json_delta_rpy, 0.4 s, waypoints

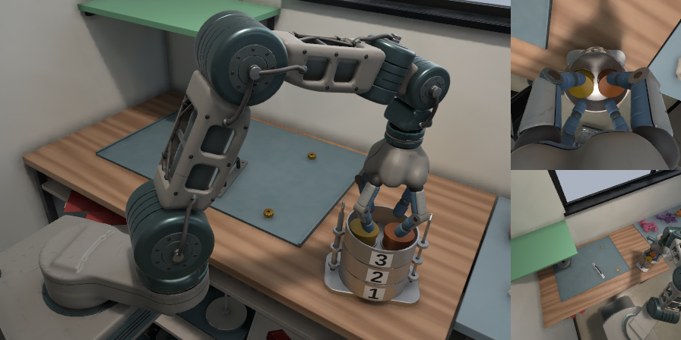R 426 -386 166, -1 0 -100, -40 -92 0, 56, tips 0 -37 157, 38 0 158, 0 38 158, -38 0 158. Base. Camera -223 -524 667, 70 46 -55, 56 -83 2

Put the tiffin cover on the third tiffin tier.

{"arm": {"position": {"x": 3.3, "y": 2.2, "z": 4.0}, "rotation": {"roll": 0.0, "pitch": 0.1, "yaw": 0.5}, "grip": 0.27, "thumb": {"thumb_x": 0.0, "thumb_y": 3.4, "thumb_z": -1.0}, "index": {"index_x": -6.0, "index_y": 0.0, "index_z": -1.7}, "middle": {"middle_x": 0.0, "middle_y": -6.9, "middle_z": -1.9}, "ring": {"ring_x": 6.9, "ring_y": 0.0, "ring_z": -1.7}}}
